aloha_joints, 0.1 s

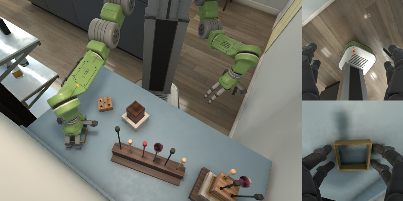R joints 14 52 7 28 142 104 131, 666 -368 867, 1 -11 -99, 100 5 0, 75, tips 18 -46 146, 18 45 147, -18 45 147, -18 -46 147. L joints 15 -32 73 71 121 146 -137, 415 284 906, 0 0 -100, 44 -90 0, 126, tips 18 74 147, 18 -74 147, -18 -74 147, -18 74 147. Torso joints 738. Base. Camera 944 -91 1580, -56 3 -83, -5 100 7
[0.257, -0.561, 1.271, 1.244, 2.117, 2.556, -2.397, 1.00, 0.018, 0.074, 0.147, 0.018, -0.074, 0.147, -0.018, -0.074, 0.147, -0.018, 0.074, 0.147, 0.241, 0.911, 0.126, 0.495, 2.473, 1.809, 2.290, 0.60, 0.018, -0.046, 0.146, 0.018, 0.045, 0.147, -0.018, 0.045, 0.147, -0.018, -0.046, 0.147, 0.738, 0.000, 0.000, 0.000]

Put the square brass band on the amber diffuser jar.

[0.257, -0.561, 1.271, 1.243, 2.117, 2.556, -2.397, 1.00, 0.018, 0.074, 0.147, 0.018, -0.074, 0.147, -0.018, -0.074, 0.147, -0.018, 0.074, 0.147, 0.240, 0.905, 0.131, 0.499, 2.472, 1.812, 2.285, 0.60, 0.018, -0.046, 0.146, 0.018, 0.046, 0.147, -0.018, 0.046, 0.147, -0.018, -0.046, 0.147, 0.738, 0.000, 0.000, 0.000]
